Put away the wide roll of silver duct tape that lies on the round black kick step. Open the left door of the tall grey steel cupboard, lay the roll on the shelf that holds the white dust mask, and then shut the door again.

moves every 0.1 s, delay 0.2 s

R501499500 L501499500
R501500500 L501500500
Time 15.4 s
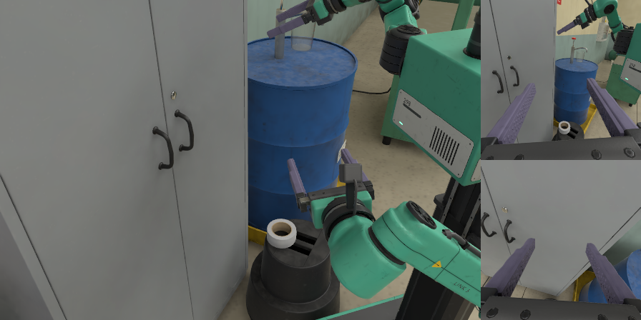C536 R520589518420550533530487594080e609589549 L532604398491507599599486510080e605628344

R502503500e500504500 L501503500e500504500
R502507500e500508500 L502507500e500508500
R501510501e500512500 L502510500e500512500
R501514501e500515500 L501514500e500514500
R501518500e500518500 L501517500e500518500
R501520500e500520500 L501520500e500521500
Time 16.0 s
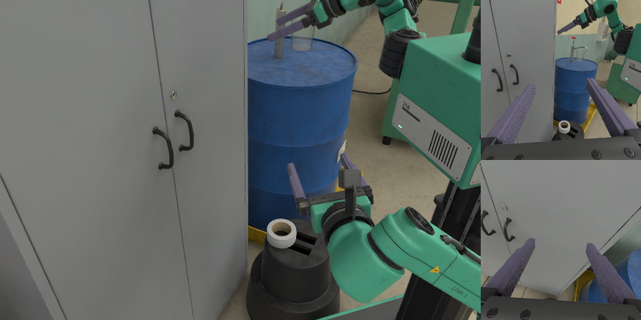C536 R520593518420550533530487594080e609594549 L532608398491507599598486510080e605633344

R501523500e501522500 L501523500e500523500
R502526500e503523499 L501526500e501523501
R502524500e503522499 L502525500e501522501
R501520500e500520500 L502521501e500521500
R501521500e499521500 L501520501e499521500
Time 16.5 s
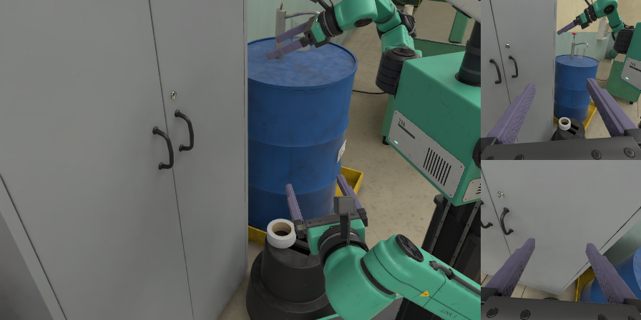C536 R520606518420550533530487594080e611606548 L532621398491507599598486510080e606645344

R501521500e499522500 L501520500e499521500
R501520500e500521500 L501521500e500521500
R502519500e499521500 L501519500e500520500
R502520500e500520500 L501519500e500520500
R501519500e499520500 L501519500e499520500
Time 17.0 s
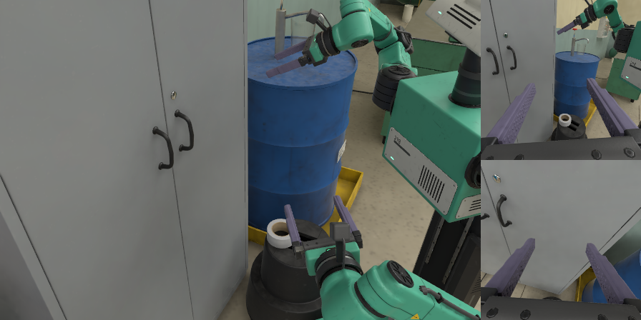C536 R520617518420550533530487594080e610617548 L532632398491507599598486510080e606657344

R501520501e499521500 L501521500e500521500
R501520500e499521500 L501520500e500521500
R501521500e500521500 L501521500e500521500
R501520500e500521500 L502520500e500521500
R501519500e499520500 L502519500e500521500
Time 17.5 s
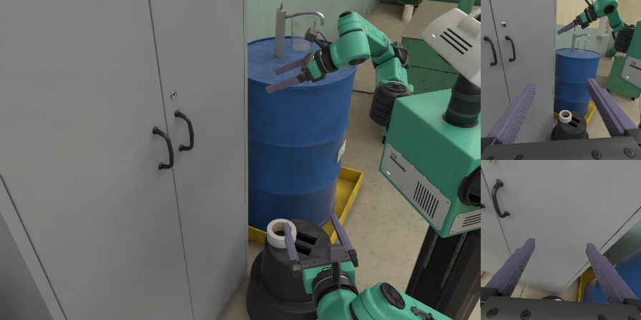C536 R520629518420550533530487594080e610629548 L531644398491507599598486510080e606668344

R501520500e499521500 L501520500e499521500
R501522500e500522500 L501522500e499522500
R501522500e500523500 L501522500e500522501
R502518500e499520500 L501518501e499520500
R502518500e499520500 L501518501e499520500
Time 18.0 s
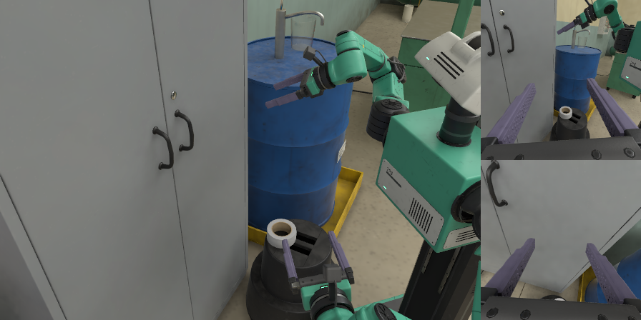C536 R520641518420550533530487594080e610641548 L532656398491507599598486510080e606680344

R501521500e500521500 L501521500e500521500
R500521500e500521500 L501521500e500521500
R501520500e500521500 L501520500e500521500
R501519500e499521500 L501520500e500521500
R501520501e500521500 L501521500e500521500
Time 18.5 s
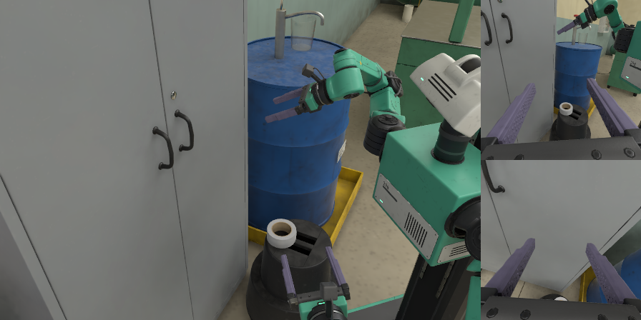C536 R520652518420550533530487594080e610652548 L532667398491507599598486510080e606691344

R501521501e500521500 L501521500e500521500
R501521500e500521500 L501520500e500521500
R501520500e499521500 L501520500e499521500
R501520500e499521500 L501520500e499521500
R501521500e500521500 L501521500e500521500
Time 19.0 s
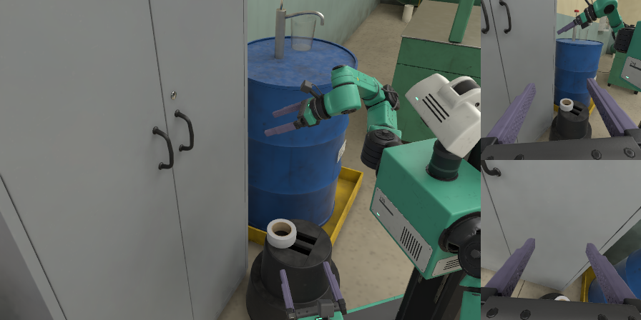C536 R520663518420550533530487594080e610664548 L532678398491507599598486510080e606703344

R501519500e499521500 L501519500e500521500
R502516500e496520501 L501516500e498520500
R501513500e495518501 L501512500e498517500
R501509500e497512501 L501509500e499512500
R501505500e500506500 L501505500e500506500
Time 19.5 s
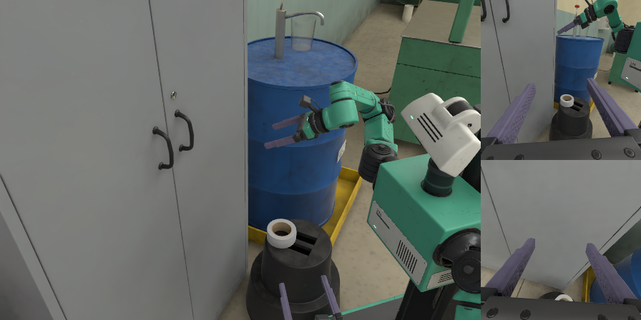C536 R520674518420550533530487594080e609675549 L532689398491507599598486510080e605714344

R501502500
hold
hold
L500500501
L493498505502499501500
L484494509503498502493
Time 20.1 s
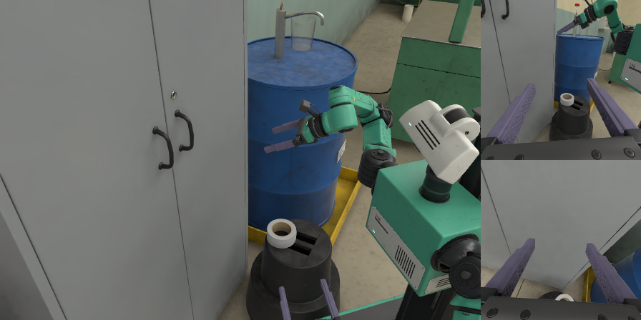C536 R520675518420550533530487594080e609676549 L532690398491507599598486510080e605715344

L473489515505496504500
L464486521507494505487
L459483525508493505500
L458481527507492506495
L458479528506490506500
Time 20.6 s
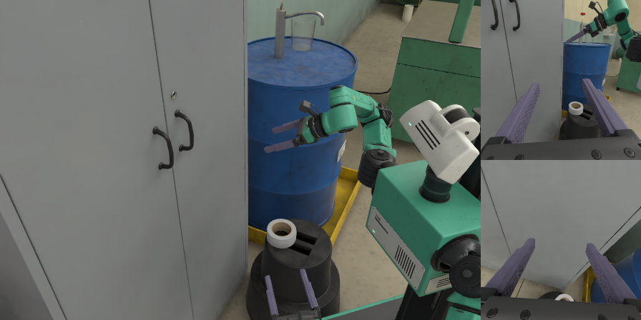C536 R520676518420550533530487594080e609676549 L518686405485497599598490514067e594716351

L459477529506489505494
L461475530506488505500
L462474531505486505495
L465473532503485504500
L469472533502484502496
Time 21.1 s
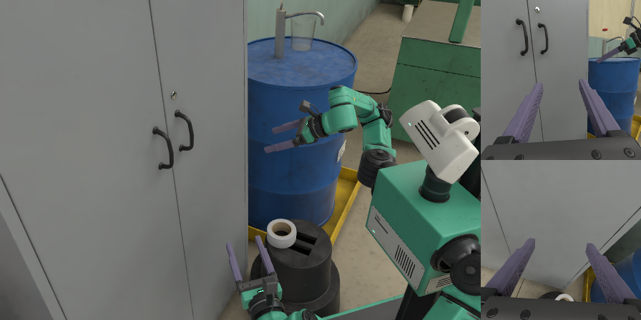C536 R520676518420550533530487594080e609676549 L495674421469484594595498531051e580714362

L472470534501483501500
L475468534500482501496
L476469535500483500500
L476470536500485501500e480489536
L475474535500487501500e481496556
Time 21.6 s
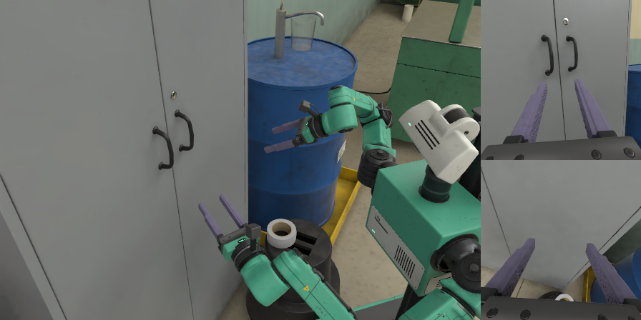C536 R520676518420550533531487594080e609676549 L478659440445483581583500556043e571705369

L474480533501489500497e485494560
L479488525501493500500e491490544
L486495516500496500500
L493498507
L498499501
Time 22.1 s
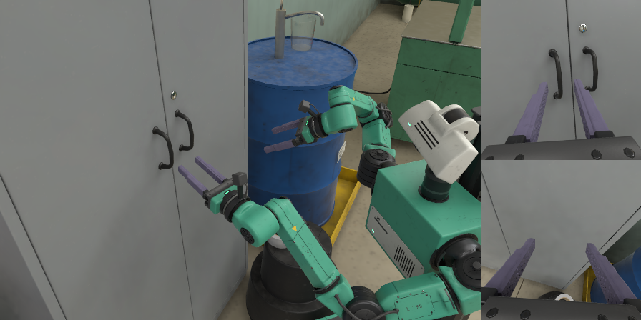C536 R520676518420550533530487594080e609676549 L465649457432483571572500569040e563700392

L500499499501499500500
hold
hold
hold
hold
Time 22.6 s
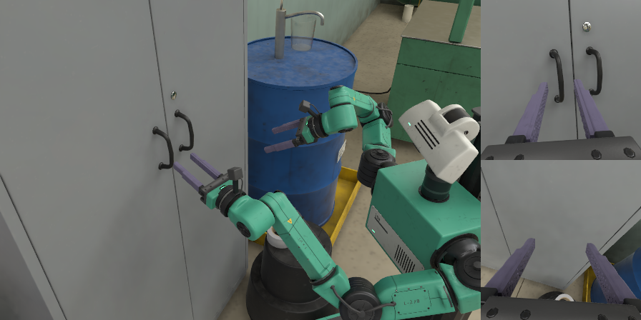C536 R520676518420550533530487594080e609676549 L464649458431483570571500571040e563700393

L502498499
L503498498
hold
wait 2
L496499504
L491499509
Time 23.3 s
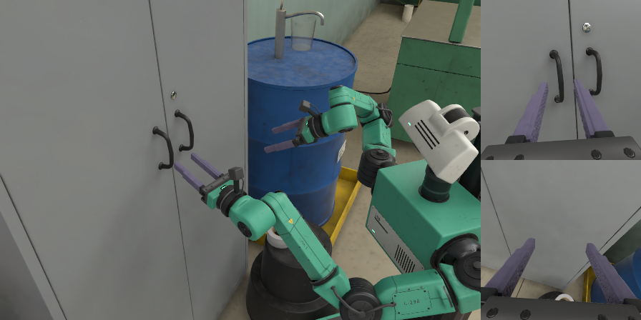C536 R520676518420550533530487594080e609676549 L464648458431483570571500571040e563700393

L486499515
L481499518
L482499518
L486499514
L489499511
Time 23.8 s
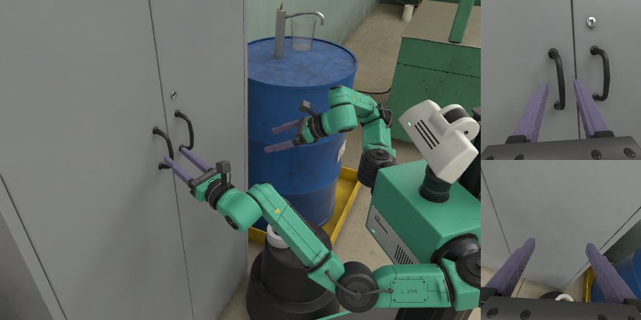C536 R520676518420550533530487594080e609676549 L455649466431482570571500570040e561689400

L492498508
L497498504
hold
L501499498
L501499499500499500460
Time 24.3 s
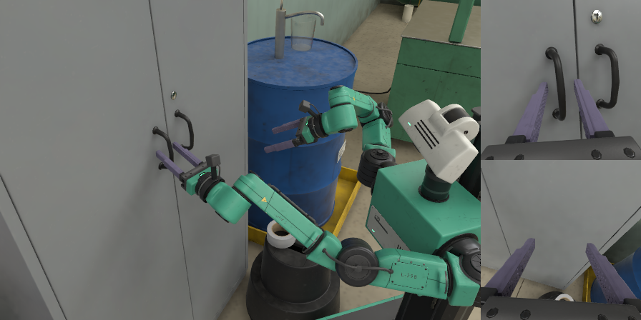C536 R520676518420550533530487594080e609676549 L451649470431482570571500570040e561680405

hold
L502499499500500500500
hold
L502498497e500500495
R501499499 L507498494500501500500
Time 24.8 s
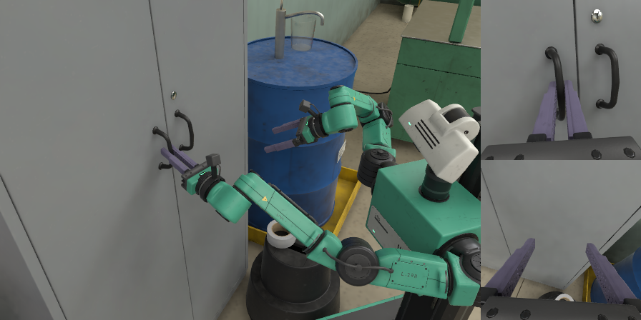C536 R520676518420550533530487594080e609676549 L451649470430483570571500571011e561680405

L515498489500503500500
L525498480500505501500
L535498472500507501500
L542498463500508501500e507533457
L542498459501508501500e510527457
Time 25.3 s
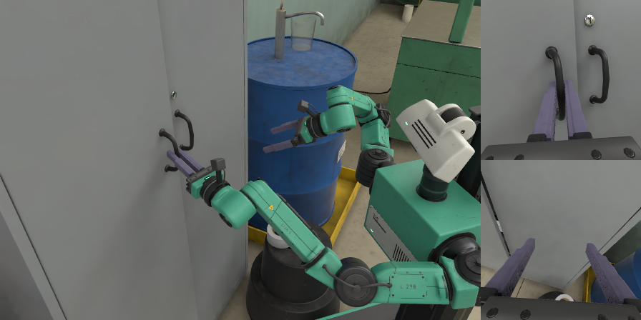C536 R519676519420550532530488594080e609676549 L460649464436483575576500565011e561692393

L538498458501508501500
R499499500 L533499459500509501500
R494496496498498500500 L530499457500509501500
R488492489496495500494 L528499455500508500500
R480487479495492500500 L526499453500508500500
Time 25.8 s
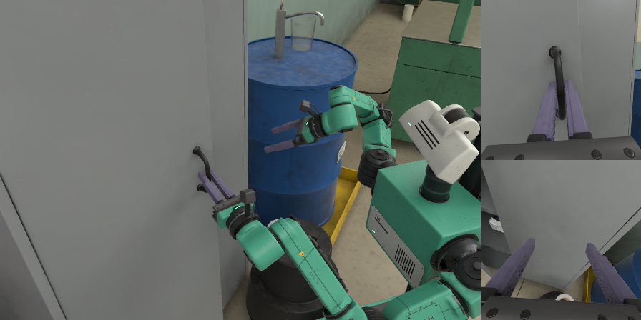C536 R519675517419550531529489595080e608676549 L481649441451482585587500550011e568703372

R473483471494490500490 L523499451500508500500
R469483464495489501500 L520499450499508500500
R470484460496488503494 L518499449499508500500
R473487456498489505500 L514500448500508499500
R477489453501490507496 L512499447500509500500
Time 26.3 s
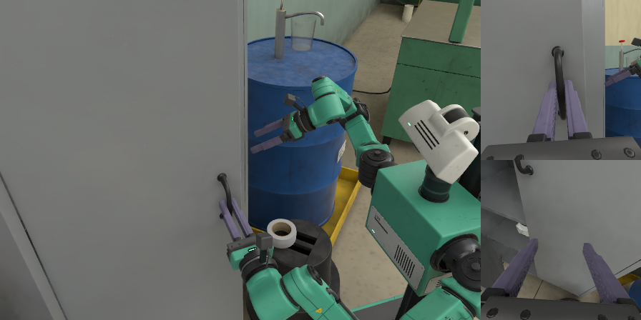C536 R504668501415552511511498599064e583673550 L493649415466483592594500535011e574703361

R481493453504492509500 L508499448500508499500
R487497456505494511500 L505499452500507499500
R493498466505497510500 L503499463499505499500
R497499478504498507500 L503500475499503499500
R500499489502499504500 L503499488
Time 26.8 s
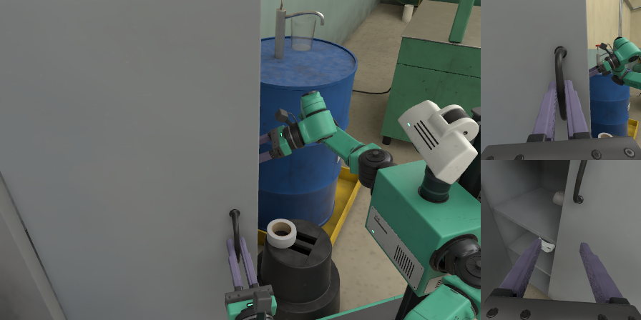C536 R494665478408539502499492600060e557678539 L496648389481482597598501519011e572687358

R502499497501500502497
R503498500500500501497
R502499500500500500497
hold
R502499500500500500497
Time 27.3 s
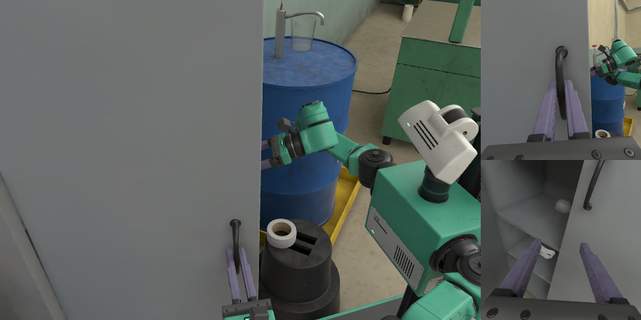C536 R494665475407536502499491600060e555678537 L496648386482482597598500518011e571683358

R502498500500500500497
L504499499
hold
hold
hold
hold
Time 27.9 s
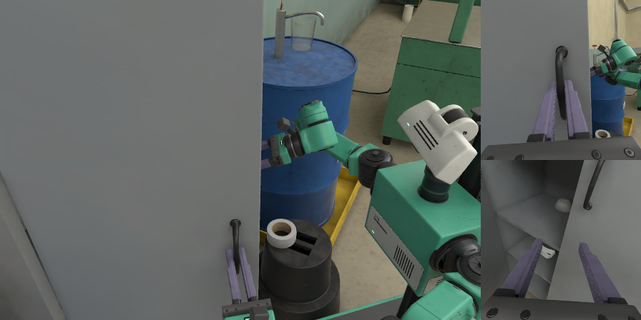C536 R494665475407536502499490600057e555678537 L496648386482482597598500518011e571683358

R503498499
R504498499
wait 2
R500505496497498500500
R496513493494495499500
R493522490490493498500
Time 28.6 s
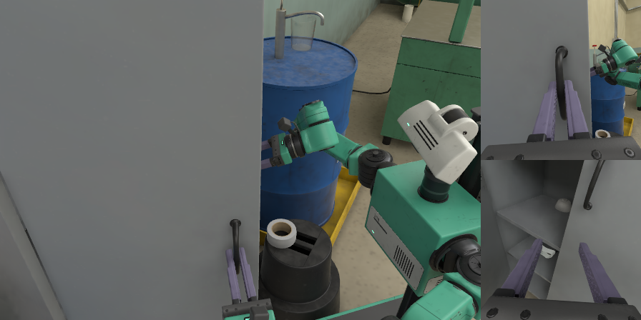C536 R494666475407536500497492600057e555678538 L496648386482482597598500518011e571683358

R491527487488491497500
R489532484486490496500
R488536483485489495500
R489539483485489493500
R490540484485490492500
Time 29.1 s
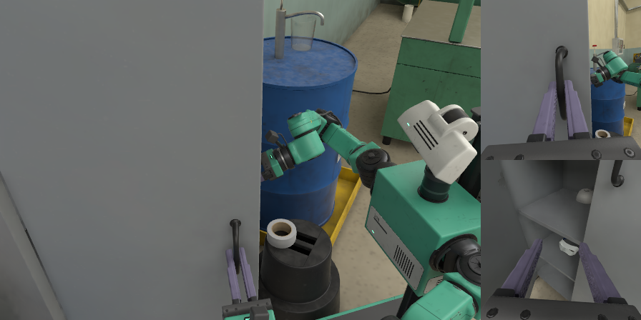C536 R487683467411540477482515597057e568678545 L496648386482482597598500518011e571683357

R490542485485490491500
R490544486486490490500
R491546486487490489500
R493549487488491488500
R495552490489492488500
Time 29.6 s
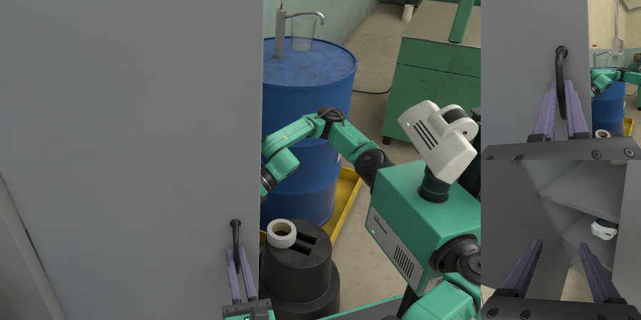C536 R481707459426546451471544585057e570679546 L496648386482482597598500518011e571683357

R497554494490494488500
R500555499492497489500
R505555504495499490500
R512552512497502492500
R517548519500505495500
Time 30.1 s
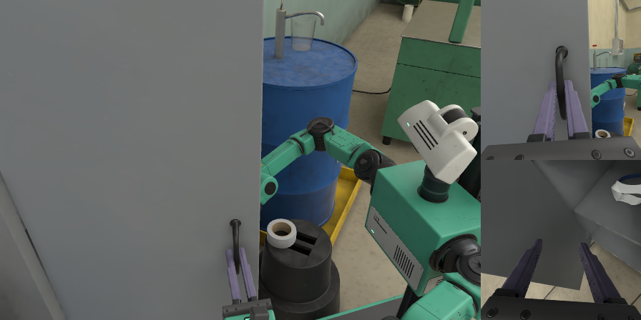C536 R479736457442552437476563574057e565688543 L496648386482482597598500518011e571683357

R523542526503509499500
R528535532505512502500
R532527537507514503500
R534521540510515504500
R535516542512515505500
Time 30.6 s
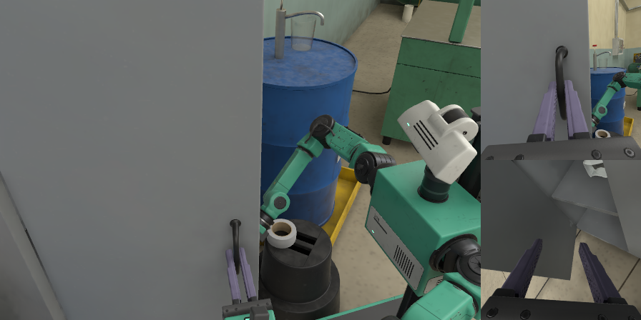C536 R492758472433556451491559580057e571683547 L496648386482482597598500518011e571683357

R534510540512515505500e509487503
R533509539513515504500e508493503
R533508539513515503500e503497500
R535510539513515502500
R534510539513515501500
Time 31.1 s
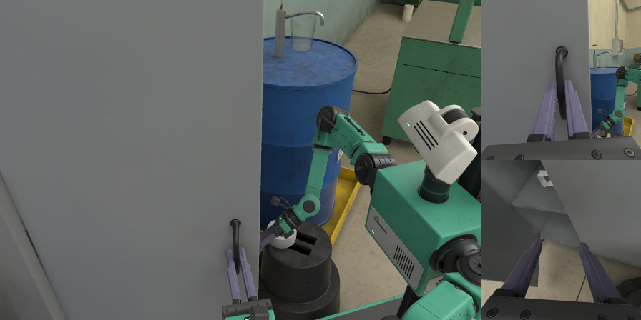C536 R510765495420559485512539591057e575676548 L496648386482482597598500518011e571683358

R534512540513515499500
R534514540513515498500
R533516541513515497500
R531519541512515496500
R527523540511514496500
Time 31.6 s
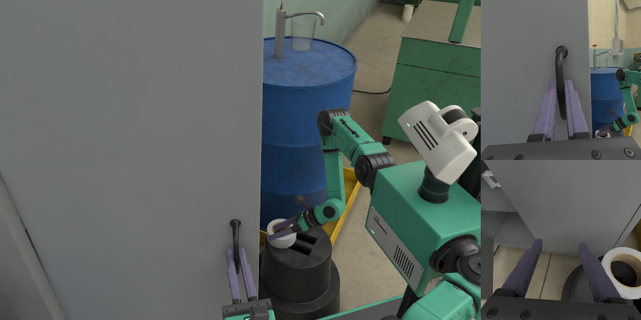C536 R528773518423560521538516591057e575679548 L496648386482482597598500518011e571683358

R521527537509512496500
R510525526506508497500
R502520515503505498500
R499510506
R500502501
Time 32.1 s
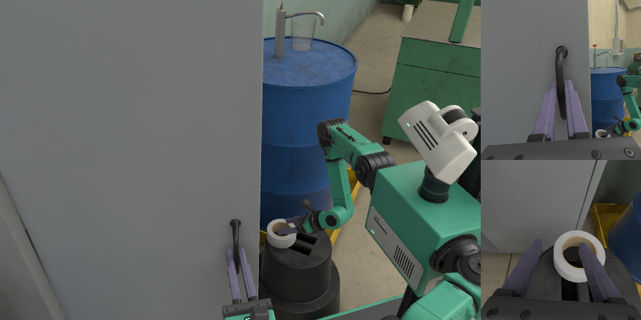C536 R536786535432560543554500584057e576689547 L496648386482482597598500518011e571683358

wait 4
R500498499
hold
R500499500
hold
hold
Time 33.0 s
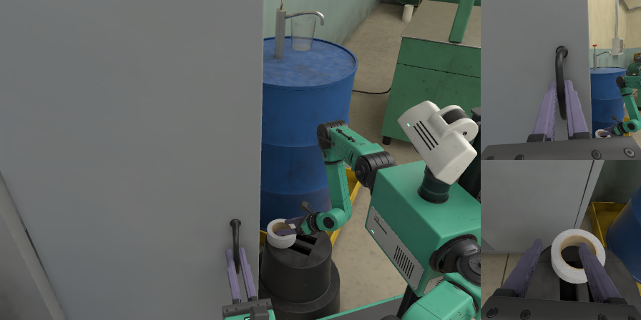C536 R535787535433560544554500584057e576690547 L496648386482482597598500518011e571683358

R498506501500500500500
R494516503
R490525506
R488529507
R489526506
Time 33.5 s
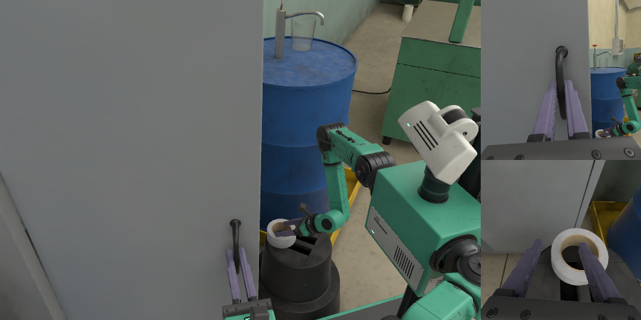C536 R533792536433560544554500584057e576695546 L496648386482482597598500518011e571683358

R491520505
R493515504
R495512504
R498507502
R500501501500500499500
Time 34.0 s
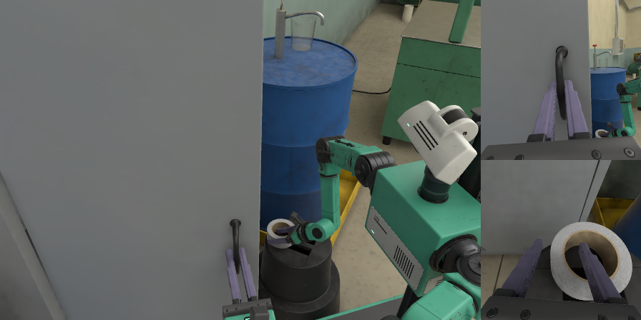C536 R527805539433560544554500584057e576704543 L496648386482482597598500518011e571683357

hold
R501498499500500500460
R501498499500500500460
R501498500500500500460
R501498500500500501460
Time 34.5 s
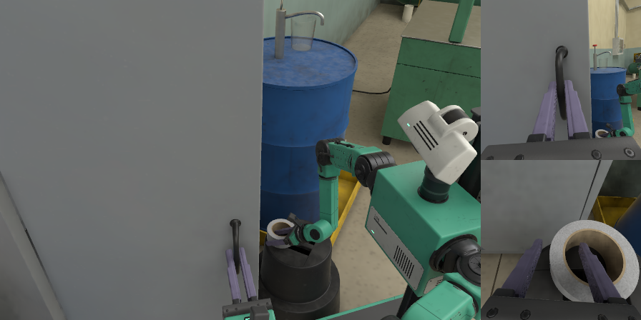C536 R527806540433560543554500584057e576704543 L496648386482482597598500518011e571683358

R501499500500500501490
R501499500500500500490
R501497500500500500490
R501490499
R500480499
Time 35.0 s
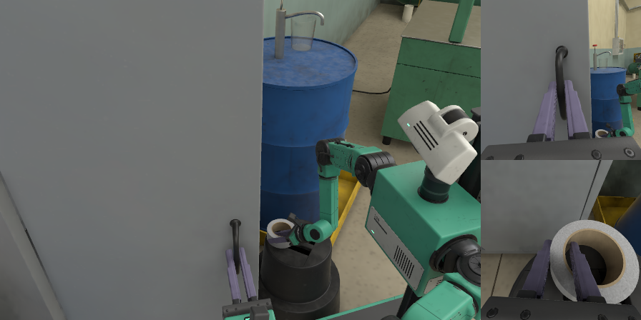C536 R527806540433561543554500584028e576704543 L496648386482482597598500518011e571683357

R497469496
R495463493
R494467491
R495476491
R497486495
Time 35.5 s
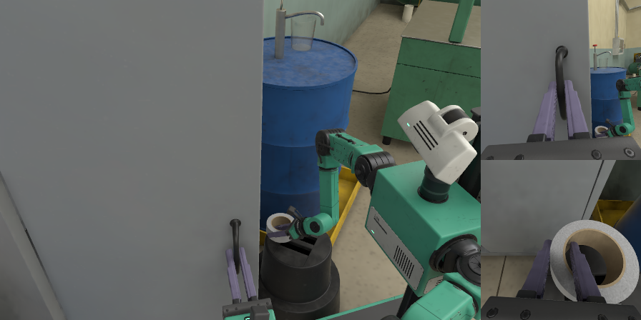C536 R525793537434561543554500584028e575692547 L496648386482482597598500518011e571683357

hold
hold
hold
R496494493
R489489486
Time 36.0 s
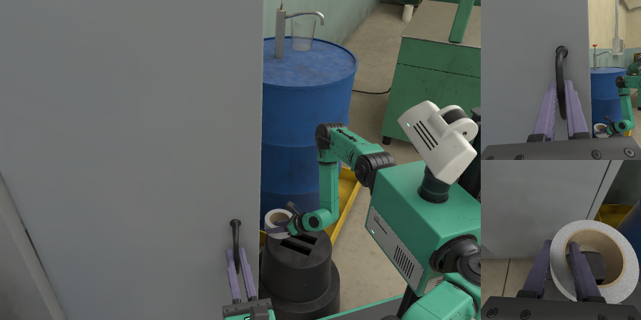C536 R524789536433561543554500584028e575691547 L496648386482482597598500518011e571683357

R482484477
R476479470501499500500
R472475465501498500500
R470473463
R471473462500498501500
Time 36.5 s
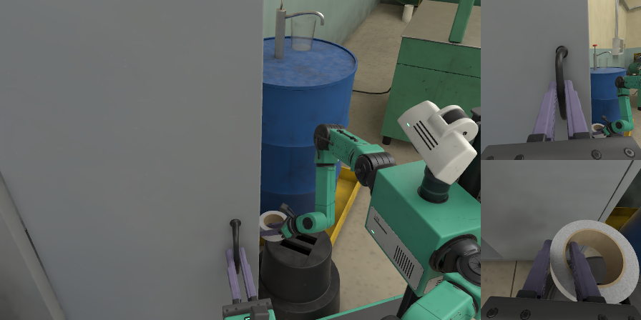C536 R514781525433561543554499584028e573693546 L496648386482483597598500518011e571683357

R472472462500498501500
R472472463500498501500e485518487
R472472463500498500500e482518484
R472471462500497500500
R473470462500497501500
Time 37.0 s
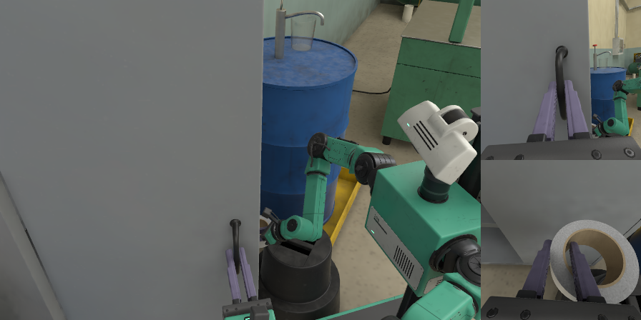C536 R498768504432560541551499586028e566702540 L496648386482483597598500518011e571683357

R475470462500497501500
R475469462
R475468462500497501500
R475469462500496501500
R475468463500496500500
